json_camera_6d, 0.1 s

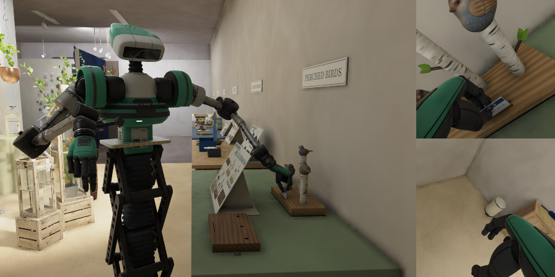R -338 129 882, -1 99 13, 29 13 -95, 57, tips 15 11 125, 24 83 126, 6 83 125, -10 40 66, -21 39 59. L 366 249 1478, 8 98 17, -100 8 -3, 0, tips 14 -42 124, 23 -52 125, 4 -52 125, -10 -43 55, -22 -42 51. Base. Camera 1309, 0 -99 -13
{"right": {"position": [-0.338, 0.129, 0.882], "rotation": [0.956, -0.028, 0.293, 0.294, 0.130, -0.947], "gripper": 0.057, "thumb": [0.015, 0.011, 0.125], "index": [0.024, 0.083, 0.126], "middle": [0.006, 0.083, 0.125], "ring": [-0.010, 0.040, 0.066], "little": [-0.021, 0.039, 0.059]}, "left": {"position": [0.366, 0.249, 1.478], "rotation": [0.039, 0.164, -0.986, -0.996, 0.081, -0.026], "gripper": 0.000, "thumb": [0.014, -0.042, 0.124], "index": [0.023, -0.052, 0.125], "middle": [0.004, -0.052, 0.125], "ring": [-0.010, -0.043, 0.055], "little": [-0.022, -0.042, 0.051]}, "base": [0.000, 0.000, 0.000]}

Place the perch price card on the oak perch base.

{"right": {"position": [-0.338, 0.129, 0.882], "rotation": [0.956, -0.028, 0.293, 0.294, 0.130, -0.947], "gripper": 0.058, "thumb": [0.015, 0.011, 0.125], "index": [0.024, 0.083, 0.126], "middle": [0.006, 0.083, 0.125], "ring": [-0.010, 0.041, 0.065], "little": [-0.021, 0.039, 0.059]}, "left": {"position": [0.366, 0.251, 1.479], "rotation": [0.040, 0.158, -0.987, -0.996, 0.081, -0.027], "gripper": 0.000, "thumb": [0.014, -0.072, 0.108], "index": [0.019, -0.033, 0.115], "middle": [0.005, -0.038, 0.116], "ring": [-0.010, -0.043, 0.056], "little": [-0.022, -0.042, 0.051]}, "base": [0.000, 0.000, 0.000]}
